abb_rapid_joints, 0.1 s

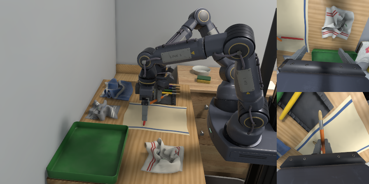R joints -9 37 16 100 -34 57 -8, 451 -82 65, 0 0 -100, -79 61 0, 12. L joints -7 24 -1 88 -21 72 13, 486 224 174, 0 0 -100, 0 100 0, 110. Torso joints 485. Base. Camera 418 1105 706, 10 -88 -46, -99 -13 2
T_ROB_R: MoveAbsJ [-8.7,37.3,16.0,100.1,-34.2,57.2,-7.9], vmax, fine, tool0;
T_ROB_R: g_MoveTo 11.8;
T_ROB_L: MoveAbsJ [-7.1,23.6,-0.9,87.6,-20.6,72.3,13.3], vmax, fine, tool0;
T_ROB_L: g_MoveTo 110.0;
Set_torso [485.1];
Set_base [0.0,0.0,0.0];

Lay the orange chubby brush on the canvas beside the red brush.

T_ROB_R: MoveAbsJ [-9.6,39.7,17.8,97.7,-35.4,58.6,-13.7], vmax, fine, tool0;
T_ROB_R: g_MoveTo 8.4;
Set_base [0.0,0.1,0.0];
